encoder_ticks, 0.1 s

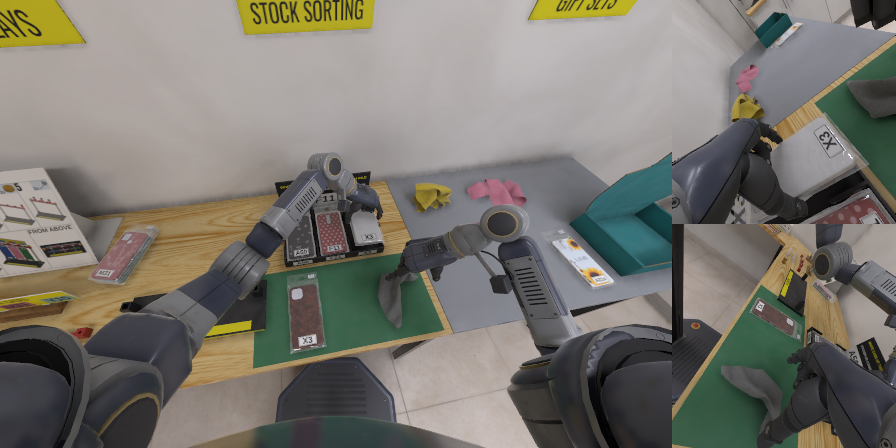R joints 77 41 -77 112 80 -99 -60, 339 -191 124, 0 0 -100, 0 100 0, 72, tips 15 -12 123, 15 105 124, 6 43 74, -10 40 66, -21 39 59. L joints -6 53 -34 53 54 -75 -48, 553 -89 90, -1 0 -100, -17 99 0, 59, tips 14 4 124, 14 -95 125, 6 -45 63, -10 -43 56, -22 -42 51. Torso joints 602. Base. Head 0 53. Camera 108 -1 655, 60 0 -80, 0 -100 0
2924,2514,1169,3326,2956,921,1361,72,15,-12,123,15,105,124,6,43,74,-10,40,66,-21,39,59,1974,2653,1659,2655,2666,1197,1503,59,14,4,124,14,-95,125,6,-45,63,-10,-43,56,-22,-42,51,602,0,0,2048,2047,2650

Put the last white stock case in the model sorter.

2925,2514,1169,3326,2956,921,1362,72,15,-13,123,15,105,124,6,44,74,-10,40,66,-21,39,59,1961,2658,1667,2577,2677,1240,1447,44,14,-8,125,15,-84,126,6,-44,63,-10,-42,56,-21,-42,51,602,0,0,2048,2049,2650
